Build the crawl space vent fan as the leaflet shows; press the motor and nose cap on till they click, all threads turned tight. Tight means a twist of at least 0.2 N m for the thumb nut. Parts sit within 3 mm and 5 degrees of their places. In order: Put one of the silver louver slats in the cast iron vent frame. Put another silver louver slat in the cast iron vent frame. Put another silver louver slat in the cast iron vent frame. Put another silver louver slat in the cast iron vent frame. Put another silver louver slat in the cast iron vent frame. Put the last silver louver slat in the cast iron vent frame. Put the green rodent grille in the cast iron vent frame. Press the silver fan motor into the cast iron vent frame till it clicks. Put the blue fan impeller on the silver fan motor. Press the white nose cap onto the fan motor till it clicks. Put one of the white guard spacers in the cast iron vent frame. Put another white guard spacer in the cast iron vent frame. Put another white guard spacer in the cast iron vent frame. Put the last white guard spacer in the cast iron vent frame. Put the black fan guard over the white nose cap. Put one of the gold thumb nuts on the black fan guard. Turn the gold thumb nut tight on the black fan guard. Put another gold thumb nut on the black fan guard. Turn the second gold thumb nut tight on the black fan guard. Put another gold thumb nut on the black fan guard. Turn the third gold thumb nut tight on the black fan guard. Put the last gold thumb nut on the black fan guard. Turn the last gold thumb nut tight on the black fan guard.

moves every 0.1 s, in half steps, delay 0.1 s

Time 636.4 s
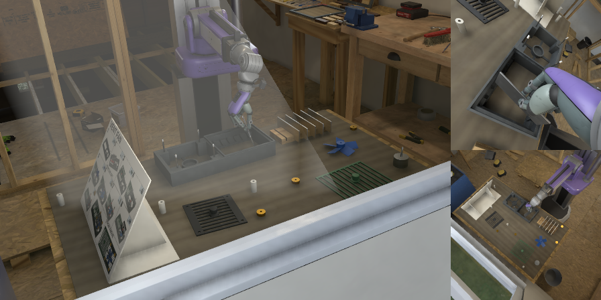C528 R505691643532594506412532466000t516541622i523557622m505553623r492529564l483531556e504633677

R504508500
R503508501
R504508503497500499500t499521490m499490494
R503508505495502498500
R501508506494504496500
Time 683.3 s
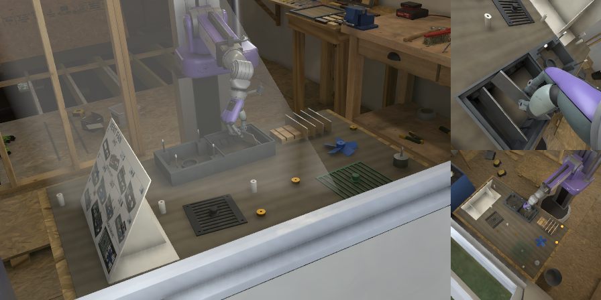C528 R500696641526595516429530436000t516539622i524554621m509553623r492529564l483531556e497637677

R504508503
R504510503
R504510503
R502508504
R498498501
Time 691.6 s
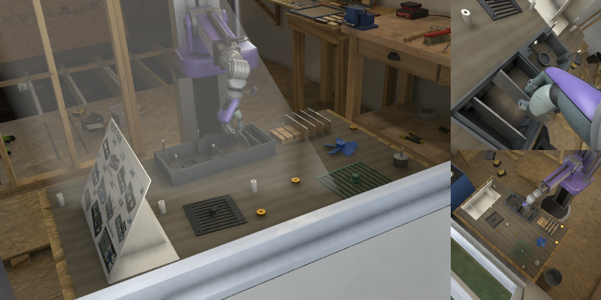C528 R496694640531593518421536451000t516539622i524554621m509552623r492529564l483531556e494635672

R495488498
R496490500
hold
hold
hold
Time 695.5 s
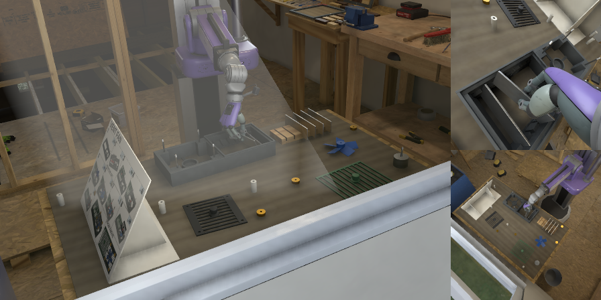C528 R500700641533593513436533431000t516540621i524555621m508552622r492529564l483531556e492640680

R490482498
R489476496
R489474496
R489476496
R489478496
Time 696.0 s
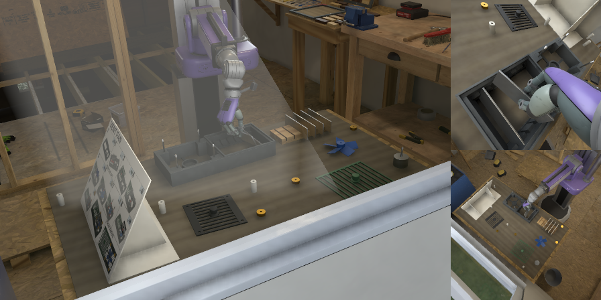C528 R498695640534593513436533431000t516539621i524555621m508552623r492529564l483531556e490637680

R491480495
R492486497
R496492500t498519491
R498494501
hold
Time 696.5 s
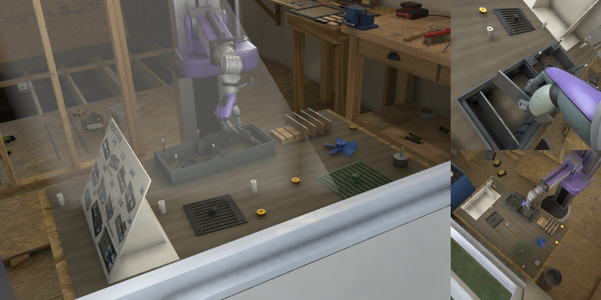C528 R496691639534593513436533431000t516539621i524555621m508552623r492529564l483531556e489633679

hold
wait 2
R501500502502502499500
R501500502504506500500
R504502503507510501500
R504502505508512503500
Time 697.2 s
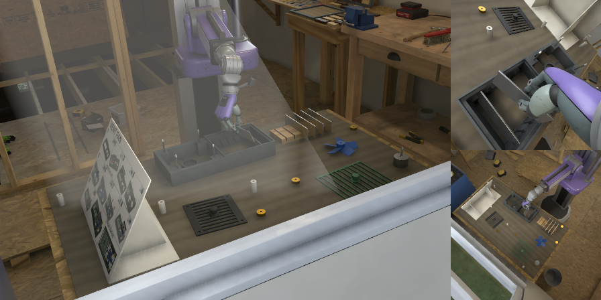C528 R496691639534593513434534432000t516539621i524554621m508552623r492529564l483531556e490633678

R506502504510514502500
R506502504510514502500
R506502504509512500500
R504502503507510501500
R503500501504506500500
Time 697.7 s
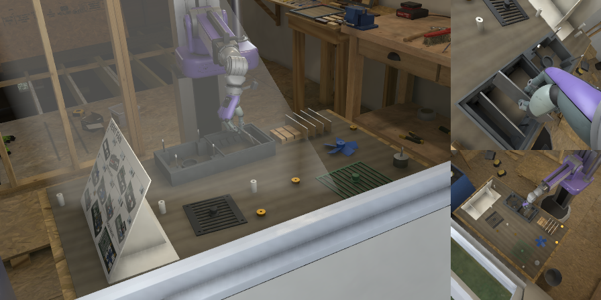C528 R498692640534592517426538444000t516539621i524554621m508552623r492529564l483531556e493633675

R501500502503504501500
hold
hold
hold
R499498503502502499500
R502500504
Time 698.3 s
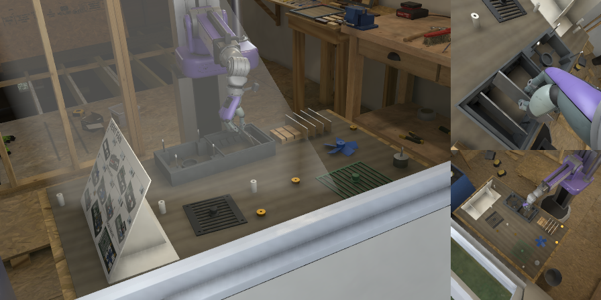C528 R499692640534592518424538447000t516539621i524554621m508552623r492529564l483531556e494633673

R502504504
R501506502499500498500
R503506501
R504506500
R504508500
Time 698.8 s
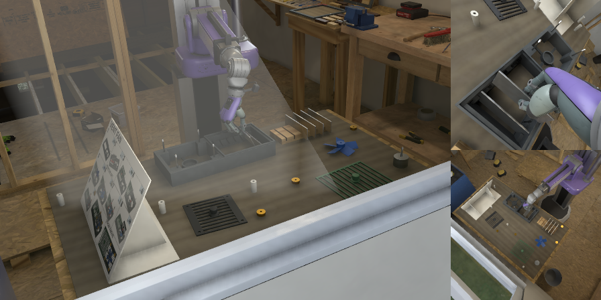C528 R500694641535592518424539448000t516539621i524554621m508552623r492529564l483531556e495635674

R503508501
R502508504497502499500
R502508504495504498500
R503508505494504496500
R501508506494502496500
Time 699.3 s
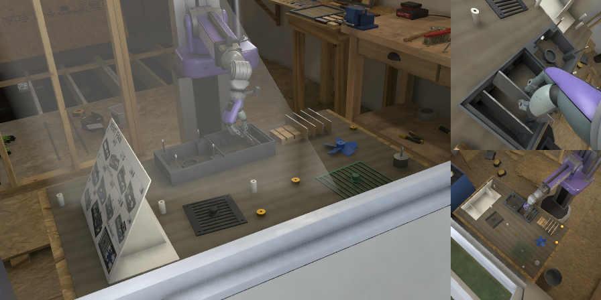C528 R501697641536592516423539449000t516539621i524554621m508552623r492529564l483531556e495637675

R501506506
R502504504497502499500
hold
R498498501500500500500
hold
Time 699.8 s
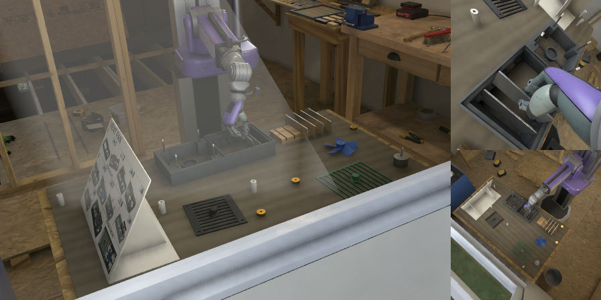C528 R502698642538592512423538449000t516539621i524554621m508552623r492529564l483531556e495639677

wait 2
R498500501
R499502503497500499500
R501504502
R501504502
R501506502
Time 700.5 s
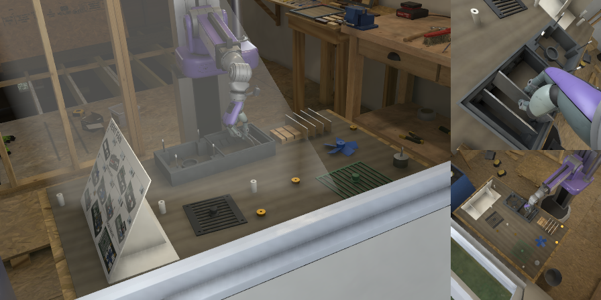C528 R502699642538592512423538448000t516539621i524554621m508552623r492529564l483531556e495639678

R502506504
R504506503
R504508503
R502510504
R502508504
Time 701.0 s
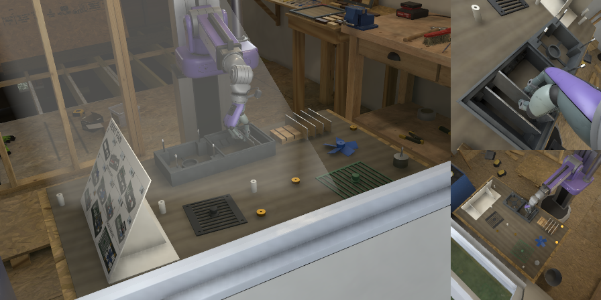C528 R503702643538592512423538448000t516539621i524554621m508552623r492529564l483531556e496641678

R503508501
R503508501
R501504502
R499500503
hold
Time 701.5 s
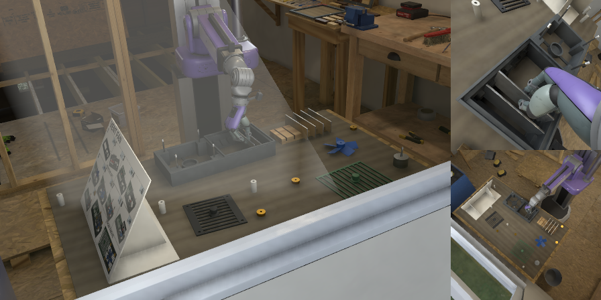C528 R504704643538592511423538448000t516539621i524554621m508552623r492529564l483531556e497643678

hold
Rt499517493i499493498m497488494
Rt500507498i500497500m498496498r500500499
R497496499t500499500i500501500m500501500r500499500
R496494500i500501500r499500500
R493486499i500503500r500501500
R488474499t500500499i500504500m500501499r500501500
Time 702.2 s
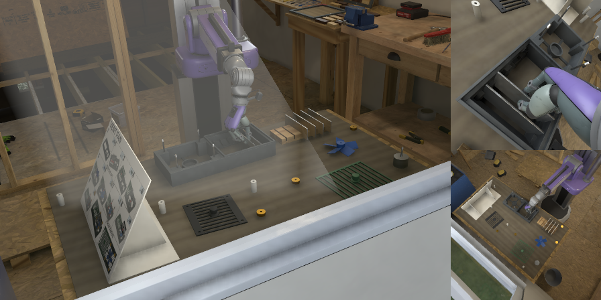C528 R503703643538592512423538448002t516537622i524556621m509554623r492528565l483531556e497643678

R482458495t500498499i500503499m500502499
R480448496t500497499m500503499r500500499
R494446501t499496500i500504500m500505500r499500504l499501504
R513450509500500504500t499497501i500505502m499507501r499499506l499500505
R548466526497502512500i500505502r499502510l499501510
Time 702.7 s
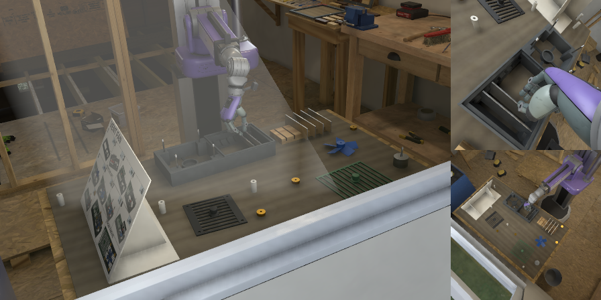C528 R500692642538592511423538448008t516535621i524559621m509557622r492529566l483531557e494634678

R582482541495504518500m498503500l500499508
R599494550496506520500r500502506l500501508
R603498553496506520500i500499500m499500500
R603500553494506520500i500498500
R603500553494506520500r500500501l500501502
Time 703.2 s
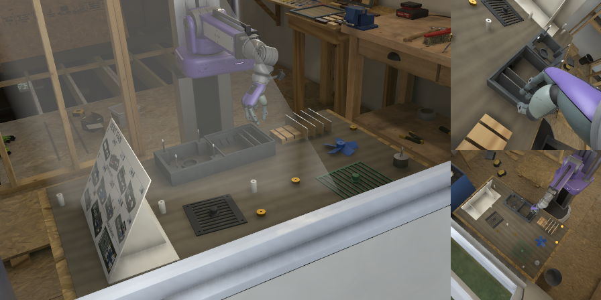C528 R521688653523597506416523450015t515533622i524564623m507562623r492531577l482531568e518631688

R603498553496506520500
R600498552498506519500
R588504544497506517500
R571512537498504514500
R544524523500502509500
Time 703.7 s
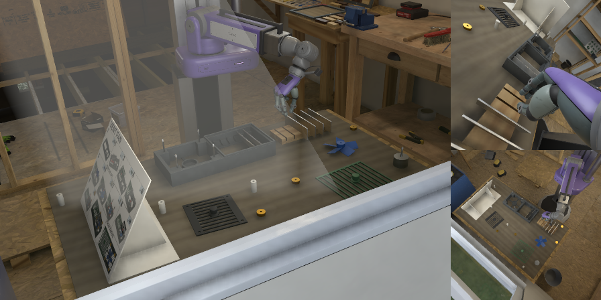C528 R547688666504600500411504455014t515533622i524562623m507562623r492531578l482532570e549635699

R518534509
R504530503
R498518501
R498508501
R497504499
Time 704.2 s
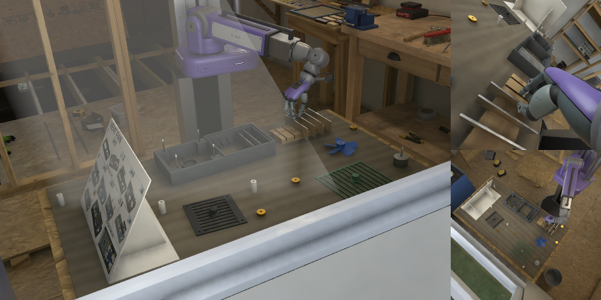C528 R553695670500600500410500456014t515533622i524562623m507562623r492531578l482532570e557641701

hold
R498500501
hold
hold
hold
R497508499
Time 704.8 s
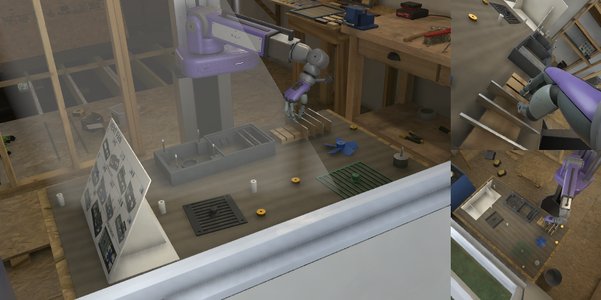C528 R553696670500600500410500456014t515533622i524562623m507562623r492531578l482532570e557642701

R497516499
R498520501
R500522500
R499518498500502500500
R497514499
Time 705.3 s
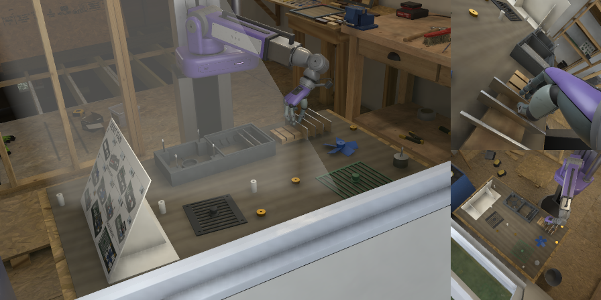C528 R553701669500600500410500456014t515533622i524562623m507562623r492531578l482532570e557646701

hold
R498500501
Rt500502500m500498500
Rt500505500i500497500m500495500
Rm500495500
Rt500505500m500495500
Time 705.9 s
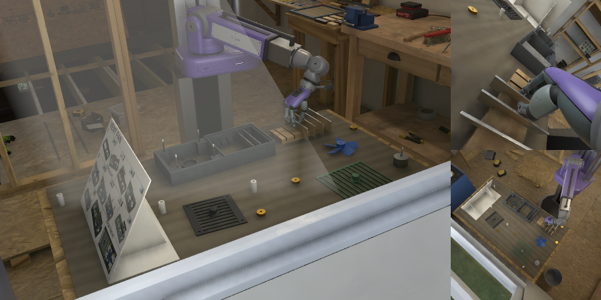C528 R553703669500600500410500457011t515535622i524562623m507560623r492531578l482532570e557647700

Rt500504500i500496499m500495500
Rt500504500i500495499m500495500
Rt500499500m500499500
Ri500496499
Rt500505498i499499499m499496498
